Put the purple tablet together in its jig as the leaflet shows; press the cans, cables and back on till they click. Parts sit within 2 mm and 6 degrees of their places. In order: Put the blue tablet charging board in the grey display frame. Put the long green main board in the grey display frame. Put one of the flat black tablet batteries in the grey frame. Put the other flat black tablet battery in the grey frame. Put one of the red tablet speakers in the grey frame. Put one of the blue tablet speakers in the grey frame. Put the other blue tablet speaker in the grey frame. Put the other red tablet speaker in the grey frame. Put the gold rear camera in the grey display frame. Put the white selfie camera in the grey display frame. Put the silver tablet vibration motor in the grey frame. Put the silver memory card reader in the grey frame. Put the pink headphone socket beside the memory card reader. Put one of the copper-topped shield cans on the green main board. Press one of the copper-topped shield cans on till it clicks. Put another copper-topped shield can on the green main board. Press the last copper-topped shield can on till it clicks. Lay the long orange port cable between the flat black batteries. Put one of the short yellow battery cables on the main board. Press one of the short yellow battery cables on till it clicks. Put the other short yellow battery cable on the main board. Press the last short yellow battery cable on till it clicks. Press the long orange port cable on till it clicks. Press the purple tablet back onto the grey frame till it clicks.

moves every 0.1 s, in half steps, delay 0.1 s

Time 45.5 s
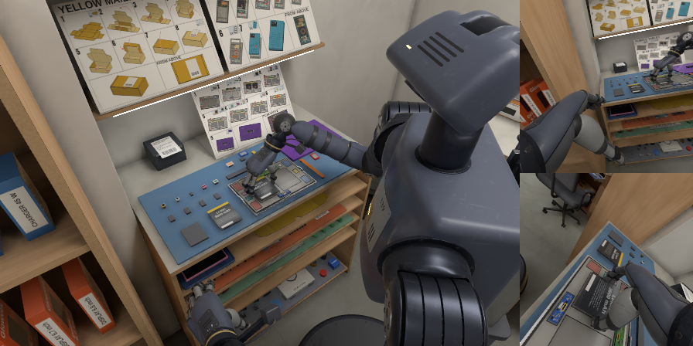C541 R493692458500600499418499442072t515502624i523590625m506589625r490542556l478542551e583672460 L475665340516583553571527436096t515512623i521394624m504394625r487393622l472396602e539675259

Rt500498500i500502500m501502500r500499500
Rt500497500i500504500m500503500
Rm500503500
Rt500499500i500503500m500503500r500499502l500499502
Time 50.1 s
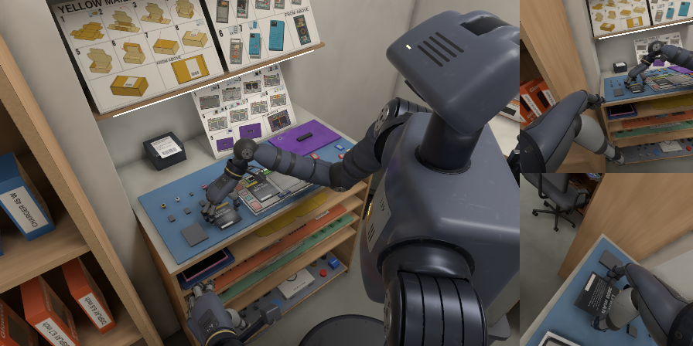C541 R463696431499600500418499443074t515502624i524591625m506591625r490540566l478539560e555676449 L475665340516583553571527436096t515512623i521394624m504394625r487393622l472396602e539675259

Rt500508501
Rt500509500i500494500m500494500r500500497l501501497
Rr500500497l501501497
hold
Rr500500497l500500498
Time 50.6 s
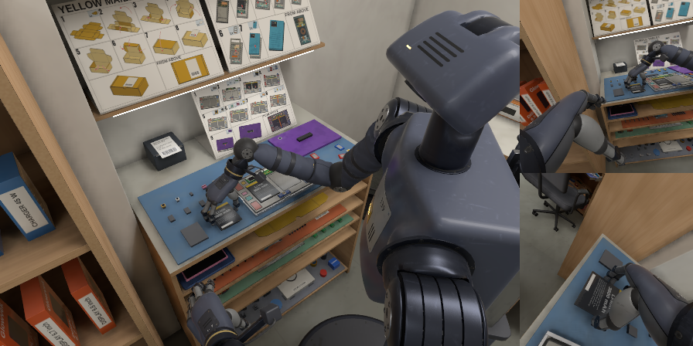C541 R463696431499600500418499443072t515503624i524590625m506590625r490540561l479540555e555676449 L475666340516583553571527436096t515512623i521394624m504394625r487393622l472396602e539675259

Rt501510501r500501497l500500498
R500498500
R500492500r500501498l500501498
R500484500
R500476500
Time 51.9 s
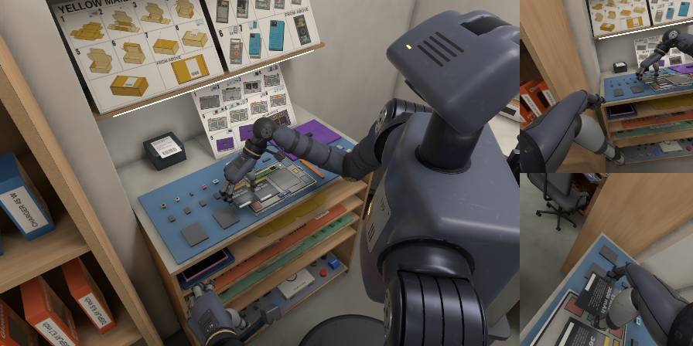C541 R481686446499600500418499443072t515503625i524590625m506590625r490542556l478542551e571673459 L475665340516583553571527436096t515512623i521394624m504394625r487393622l472396602e539674259

R570500553e567488515
R568504555e567488509
R568508555e564488504
R570512553e562488498
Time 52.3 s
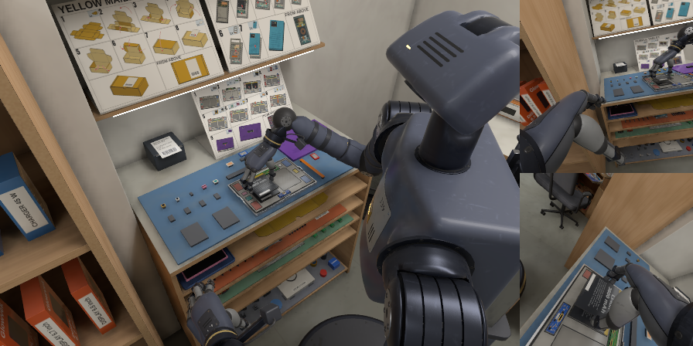C541 R494686456499600500418499443072t515503625i524590625m506590625r490542556l478542551e583671461 L475665340516583553571527436096t515512623i521394624m504394625r487393622l472396602e538675259

R568514553e558488494
R557514546
R545512535
R527508520
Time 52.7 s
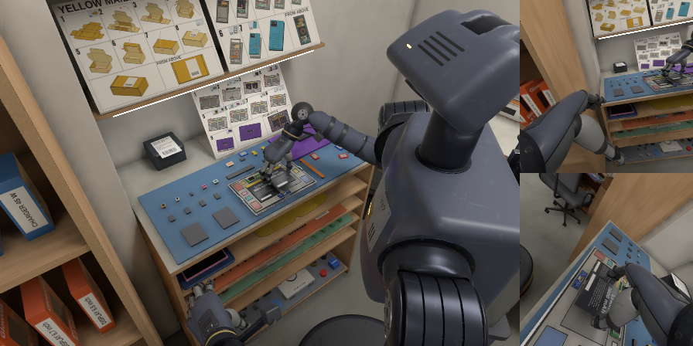C541 R508688468499600499418499443072t515503625i524590625m506590625r490542556l478542551e596669460 L475665340516583553571527436096t515512623i521394624m504394625r487393622l472396602e539674259

R513506511
R504502504
hold
R500498500
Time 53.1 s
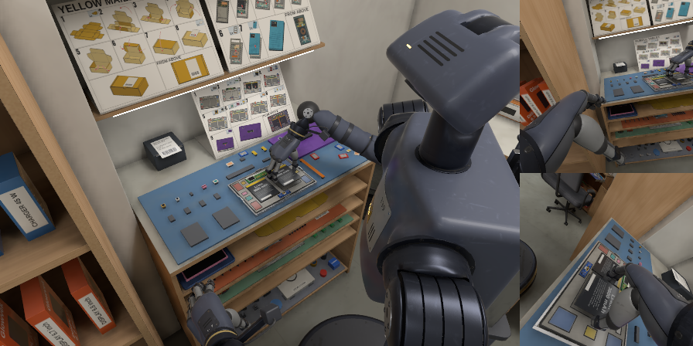C541 R512690471499600500418499443072t515503625i524590625m506590625r490542556l478542551e599668459 L475665340516583553571527436096t515512623i521394624m504394625r487393622l472396602e539674259

hold
hold
R500500500
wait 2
R500508500
R498514502
R498512502
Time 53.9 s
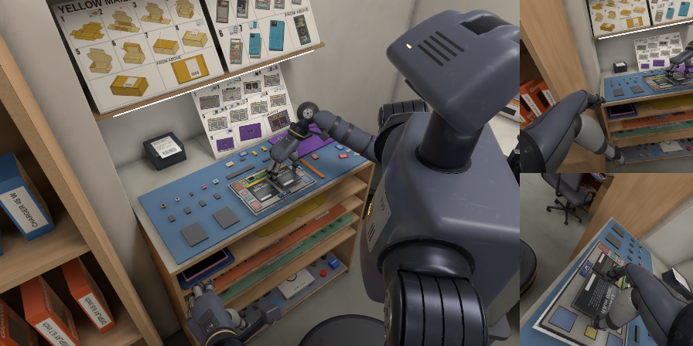C541 R512691471499600500418499443072t515503625i524590625m506590625r490542556l478542551e599668459 L475665340516583553571527436096t515512623i521394624m504394625r487393622l472396602e539674259

R500506500
hold
R500502500t501507500i499496500m500497500
R500500500t500502500i500499500m500499500
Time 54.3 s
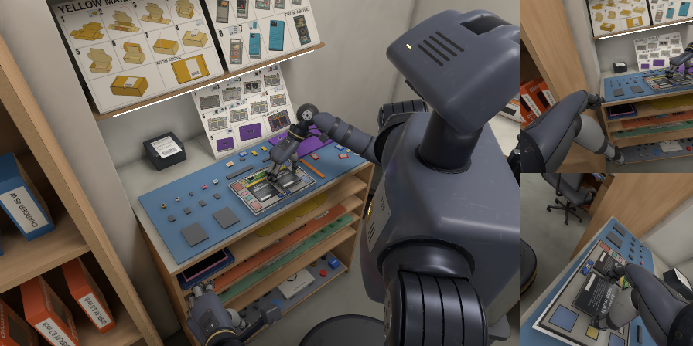C541 R512693471499600500418499443072t515503625i524590625m506590625r490542556l478542551e599669459 L475665340516583553571527436096t515512623i521394624m504394625r487393622l472396602e539674259

Rt500499500i500501500m500501500
Rt500498500i500502500m500502500
Rt500498500i500503500m500503500
R500500500
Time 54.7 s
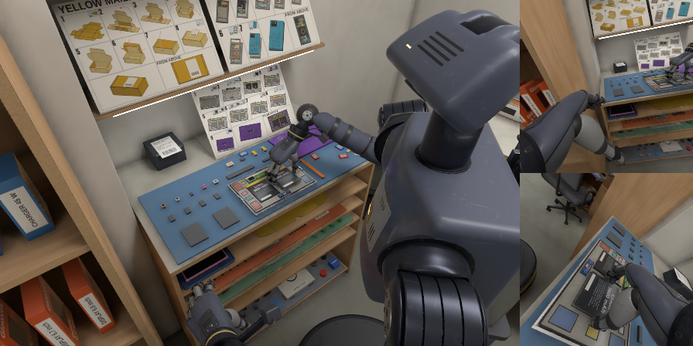C541 R512692471499600500418499443075t515502625i524592625m506592625r490542556l478542551e599669459 L475666340516583553571527436096t515512623i521394624m504394625r487393622l472396602e539674259

Rt500497500
hold
hold
Rt500497500
Rt500496500
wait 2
Rt500495499
hold
Rt499494499
hold
Rt499494499
R502492500
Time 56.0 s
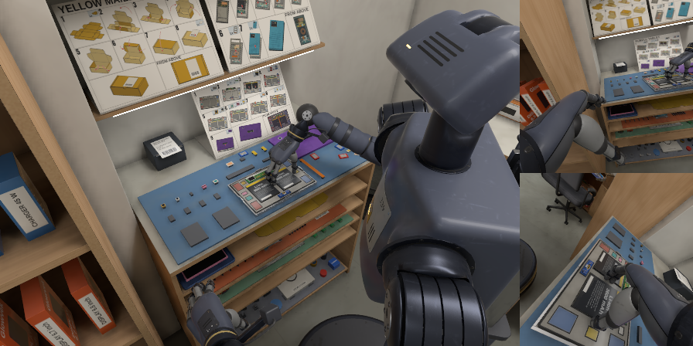C541 R512692471499600500418499443078t515501625i524594625m506594625r490542556l478542551e599669459 L475666340516583553571527436096t515512623i521394624m504394625r487393622l472396602e539674259

R502484502t499494498
R500476500t500499499i500501500m500501500r500499502l500499501
R500474498t500503500r500497503l500500503
R500484500r500499506l500499503
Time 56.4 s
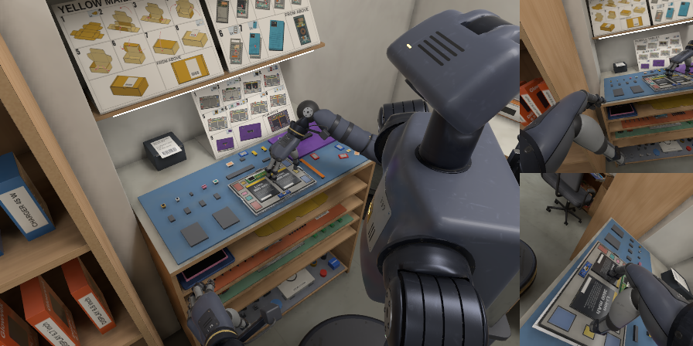C541 R512688471499600500418499443082t515497624i524594625m506594625r490541558l478541552e598667460 L475665340516583553571527436096t515512623i521394624m504394625r487393622l472396602e539674259

R500494500r500499504l501497504
Rr500500503l501498505
R500500500r500500502
Rr500500502l500500501
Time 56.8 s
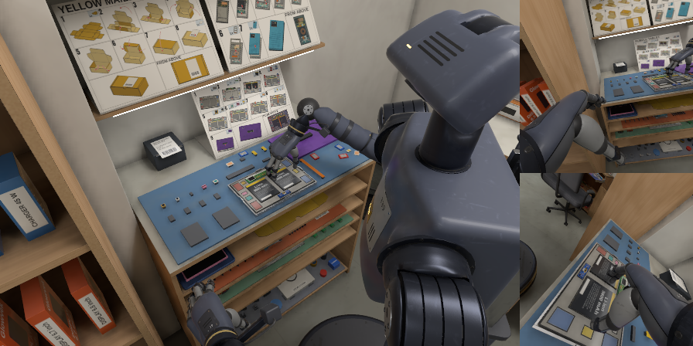C541 R512687471499600500418499443080t515499624i524594625m506594625r490540563l479539558e598667461 L475665340516583553571527436096t515512623i521394624m504394625r487393622l472396602e539674259

Rt500499500i499502500m500494499
Rt500495500i496506500m499473491r500500502
Rt500492499i493509499m499458474
Rt500491499i493508499m500460458r500500502l500500501
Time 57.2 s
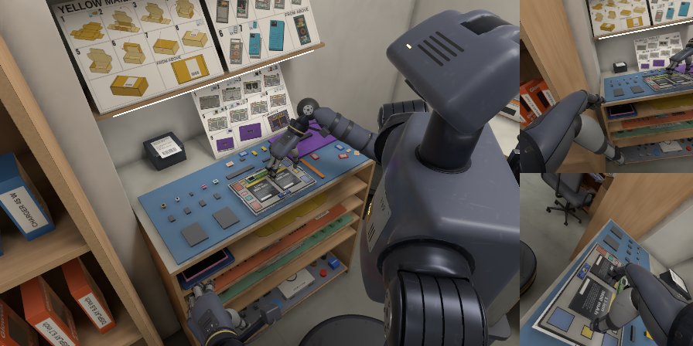C541 R512687471499600500418499443074t515495624i520601625m506568615r490540565l478539557e598667461 L475665340516583553571527436096t515512623i521394624m504394625r487393622l472396602e539674259

Rt500493499i497505499m500476462l501500502
Ri497502499m501491476
hold
Rm500499496
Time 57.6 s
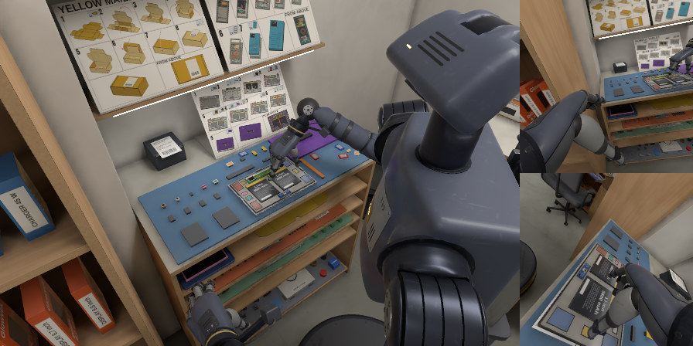C541 R512687471499600500418499443072t515488623i515605624m506544576r490540566l479539559e598667461 L475665340516583553571527436096t515512623i521394624m504394625r487393622l472396602e539674259

hold
hold
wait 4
R507498510t500503501i500492502
R515498519t500511501i500483499
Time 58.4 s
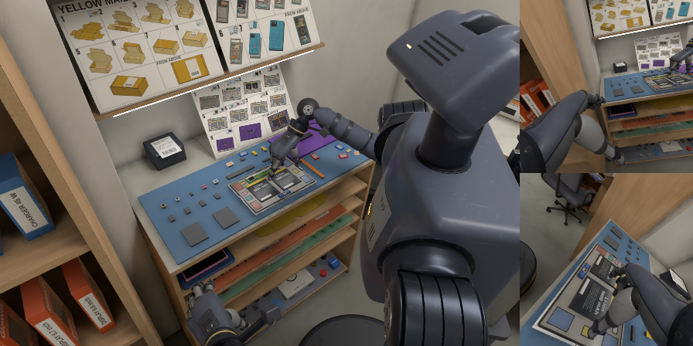C541 R513687472499600500418499443070t515488623i515604624m506543575r490540566l479539559e598667461 L475666340516583553571527436096t515512623i521394624m504394625r487393622l472396602e539674259

R522498525t500511501i500483496
R524498528t500512500i500487490
R526498528t501509496i501488484
R526500530t500511490i501489488
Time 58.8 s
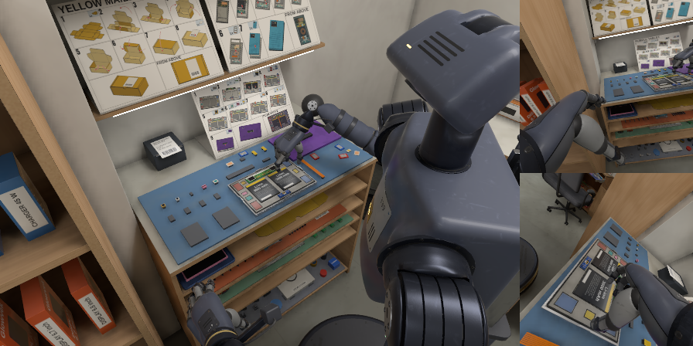C541 R518687478499600499418499443044t515503624i515582615m506543575r490540566l479539559e601666461 L475665340516583553571527436096t515512623i521394624m504394625r487393622l472396602e539674259

R526500530t501512483i501490493
R526500530t500510486i501491499
R526502528t501511491i501495499
R526504530t501510497i501496500
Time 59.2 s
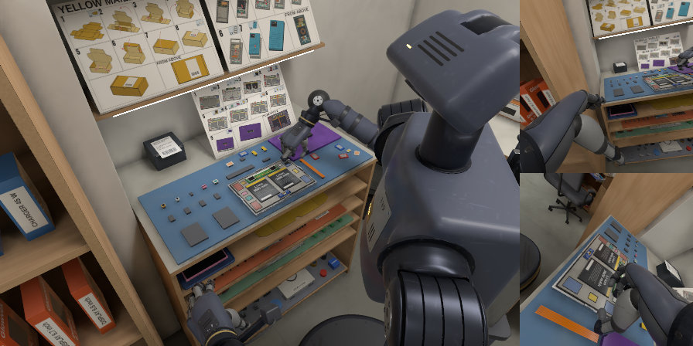C541 R523687485499600499418499443024t516517607i517570608m506543575r490540566l479539559e604664462 L475665340516583553571527436096t515512623i521394624m504394625r487393622l472396602e539674259

R526504530t500501499i500497499m500500499
R526506530t500501500i501495499m500500497r500500498l500501498
R526506530t500501500i500499500m501500500r499500500l500501500
R526508530m500500501l500500501
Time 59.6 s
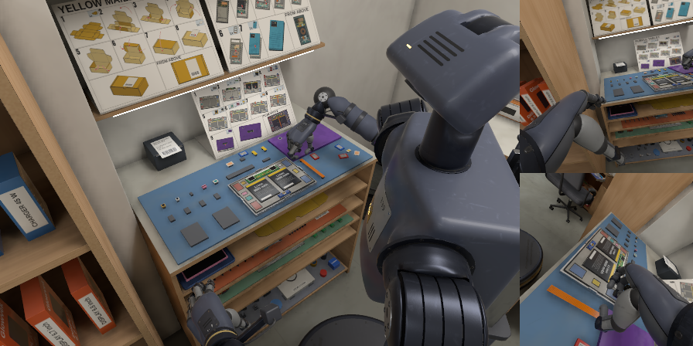C541 R529688491499600499418499443018t516521607i518566607m506543573r490540565l479539558e606663462 L475665340516583553571527436096t515512623i521394624m504394625r487393622l472396602e539674259

R526510530t501503500r500500501
R524510528t500502499i500498499m500500499l500499500
R524510528t501503500i500501500m500501500
R526512530502500498500t500502500
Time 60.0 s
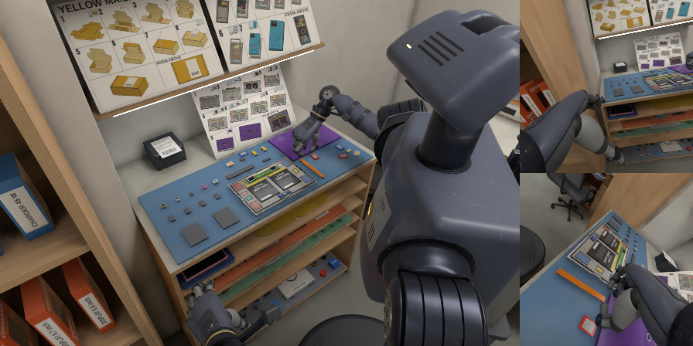C541 R534690497499600499418499443015t517524606i517566607m506543574r490540566l479539559e607662463 L475665340516583553571527436096t515512623i521394624m504394625r487393622l472396602e539674259

R526514530m500500501
R526514528l500501501
R522512525
R515508517
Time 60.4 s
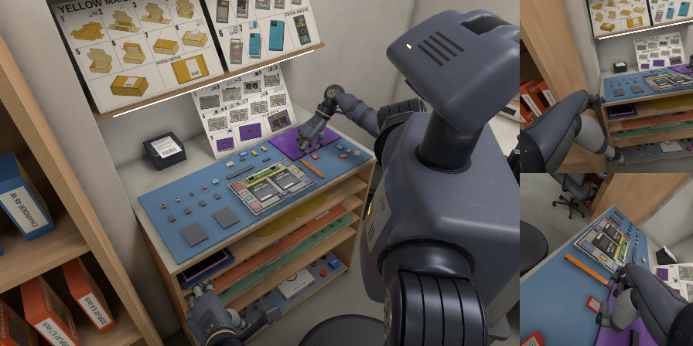C541 R540693504500600500418500443014t517526606i517568607m506543575r490540566l478539560e608660464 L475665340516583553571527436096t515512623i521394624m504394625r487393622l472396602e539674259

R509504511
R504502506
hold
R500500500
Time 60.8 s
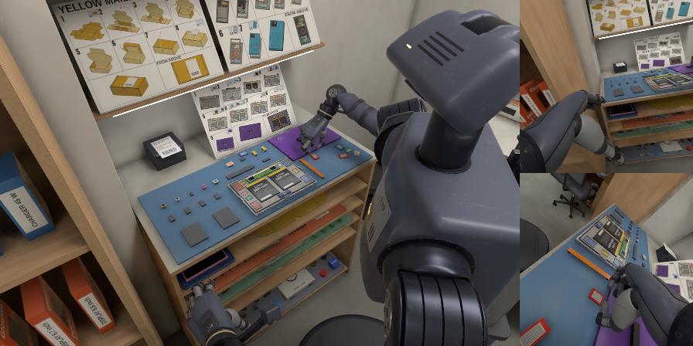C541 R541694506500600500418500443014t517526606i517568607m506543575r490540566l478539560e608659464 L475665340516583553571527436096t515512623i521394624m504394625r487393622l472396602e539674259

hold
hold
R500500500
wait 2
R504514494500510500500
R507528489500518500500
R506526494
R502518498500504500500
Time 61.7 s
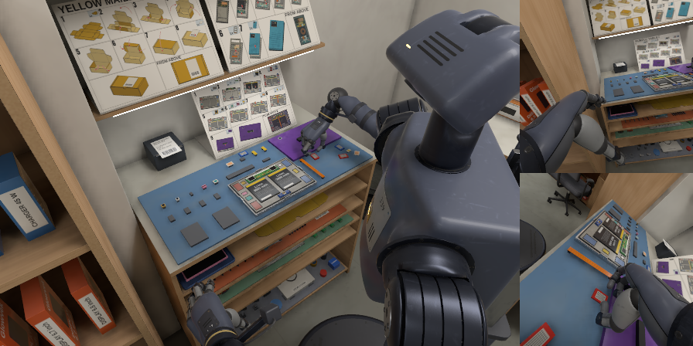C541 R542697505500600500414500449014t517526606i517568607m506543575r490540566l478539560e610661461 L475666340516583553571527436096t515512623i521394624m504394625r487393622l472396602e539674259

R500512500
R500506500
R500502500
Rt500504500i500496500
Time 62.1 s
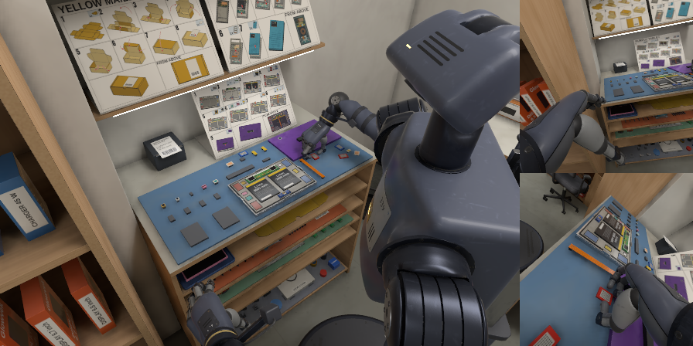C541 R542700505500600500413500450014t517526606i517568607m506543575r490540566l478539560e610662460 L475665340516583553571527436096t515512623i521394624m504394625r487393622l472396602e539674259

Rt500505500i500495500
hold
Rt501502500i501495500
Rt501500500i501495500
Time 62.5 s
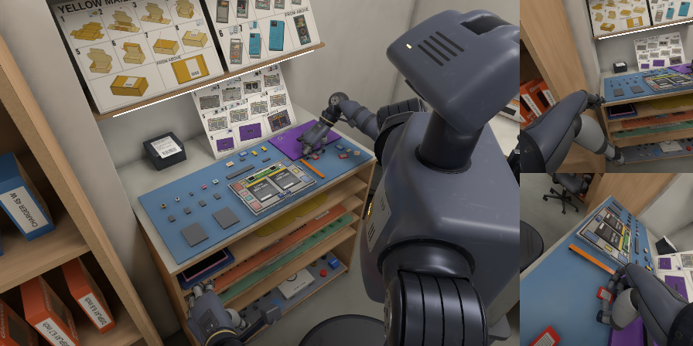C541 R542700505500600500413500450008t517530606i518564608m506543574r490540566l478539560e610662460 L475665340516583553571527436096t515512623i521394624m504394625r487393622l472396602e539674259

Rt500498499i500499499l500500499
Rt500502498i500497498m500500497r500501498l501500498
Rt500504498i500497498r500500497l501500497
Rm500500497
Rt500505498i501494498m500500497r500500497l501500497
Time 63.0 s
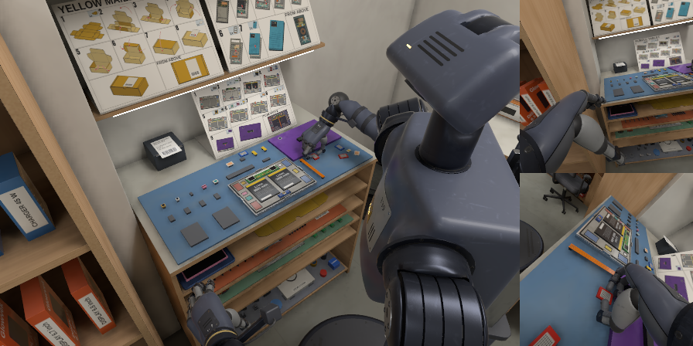C541 R542700505500600500413500450008t517530606i518563608m506543572r490540564l479539558e610662460 L475665340516583553571527436096t515512623i521394624m504394625r487393622l472396602e539674259

Rt500505498m500500497r500500497
Rm500500497l500500498
Rm500500497r500500497l500500498
R500500500
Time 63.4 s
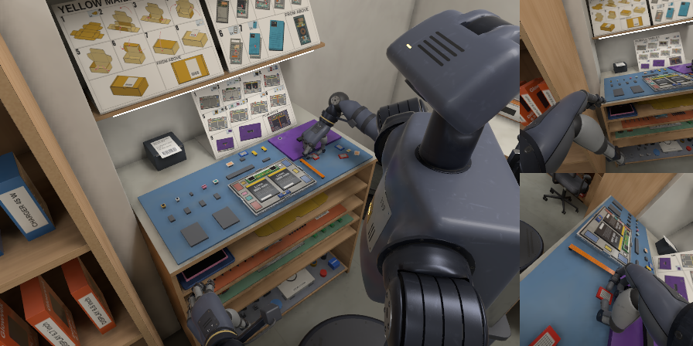C541 R542700505500600500413500450008t517530607i518563608m506543569r491540561l479540555e610662460 L475665340516583553571527436096t515512623i521394624m504394625r487393622l472396602e539674259

R500492500m500500497r500500497l500501498
R500484500
R500474500m500500497r499501498l500501498
R496468496
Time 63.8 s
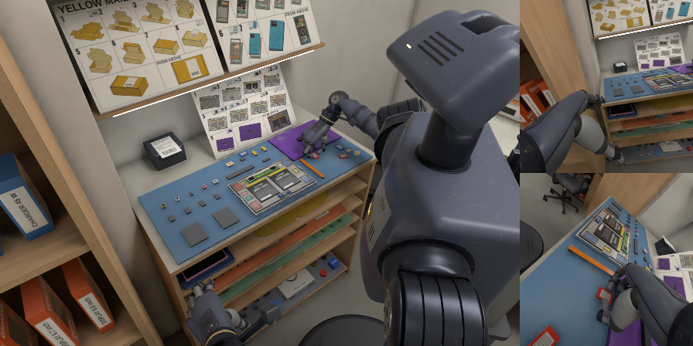C541 R542698505500600500413500450008t517530607i518563608m506543565r491540558l479540553e610662461 L475665340516583553571527436096t515512623i521394624m504394625r487393622l472396602e539674259

R475470486
R452474471500498500500m500501499r500501499l500501499
R431478459
R418480451500498500500e461512511
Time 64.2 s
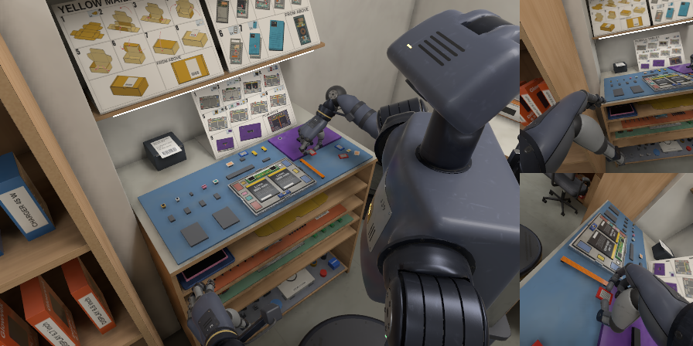C541 R535691500500600500414500449008t517530607i518563608m506544563r490541557l478541551e607662462 L475665340516583553571527436096t515512623i521394624m504394625r487393622l472396602e539674259

R412482450500496500500m500501500r500502499
R412486448500496502500
R412490448498496502500
R412494448
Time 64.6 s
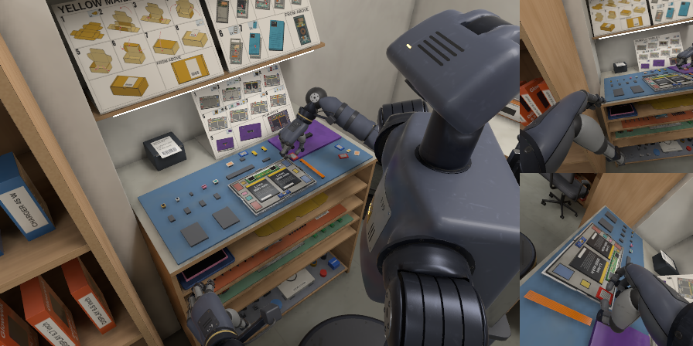C541 R518688490501600500415501447009t517530607i518563608m506545563r490543556l478542551e599663465 L475665340516583553571527436096t515512623i521394624m504394625r487393622l472396602e539674259

R412500448500498500500
R412504448500496502500
R414508448
R412514448500498502500
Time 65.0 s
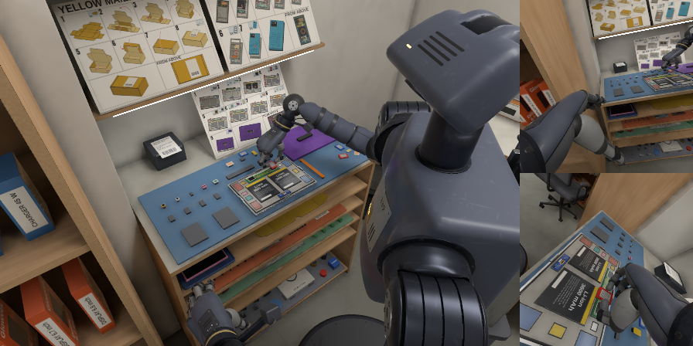C541 R497688477500600500417500445009t517530607i518563608m506545563r490543556l478542551e583665468 L475665340516583553571527436096t515512623i521394624m504394625r487393622l472396602e539674259

R412518448500496502500e425518487
R414518450e425518481
R431516459500498500500e439512482
R450512469
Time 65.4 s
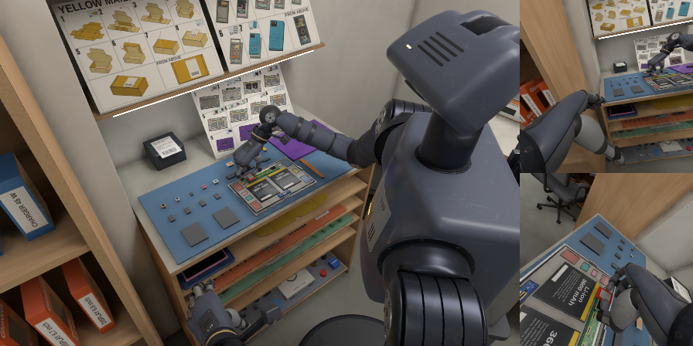C541 R480692467500600500418500443009t517530607i518563608m506545563r490543556l478542551e570668466 L475666340516583553571527436096t515512623i521394624m504394625r487393622l472396602e539675259

R471508482
R485504491
R494502496
hold
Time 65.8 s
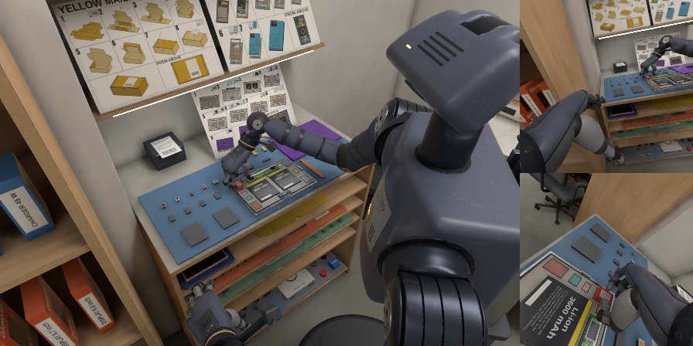C541 R473693462501600500418501443009t517530607i518563608m506545563r490543556l478542551e564669463 L475665340516583553571527436096t515512623i521394624m504394625r487393622l472396602e539674259

hold
hold
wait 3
R500506502
R502514502
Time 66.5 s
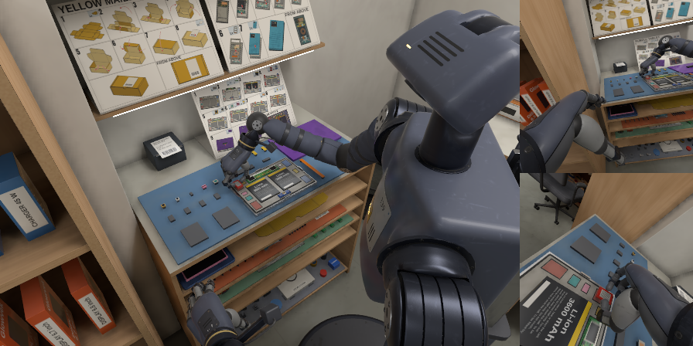C541 R472694462500600500418500443009t517530607i518563608m506545563r490543556l478542551e563669463 L475665340516583553571527436096t515512623i521394624m504394625r487393622l472396602e539674259

R502514502
R500510500
R500508500
R500508500t500504498i501495498
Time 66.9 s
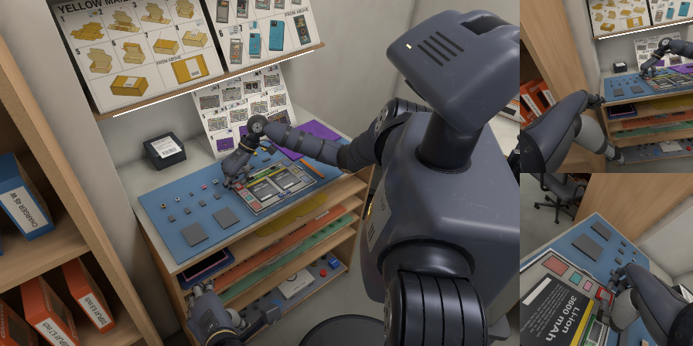C541 R472696463500600500418500443009t517530607i518563608m506545563r490543556l478542551e564669463 L475665340516583553571527436096t515512623i521394624m504394625r487393622l472396602e539674259

Rt500501499i500498499
Rt500499500i500501500
Rt500497500i500502500
Ri500503500
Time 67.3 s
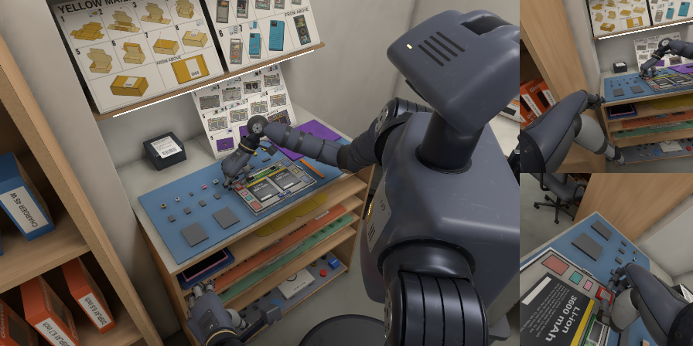C541 R472697463500600500418500443009t517530606i518563608m506545563r490543556l478542551e564669463 L475665340516583553571527436096t515512623i521394624m504394625r487393622l472396602e539674259

hold
hold
Ri499502501
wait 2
R500494500
R500486504t500496500i499507501m500500501r500499501l500500501
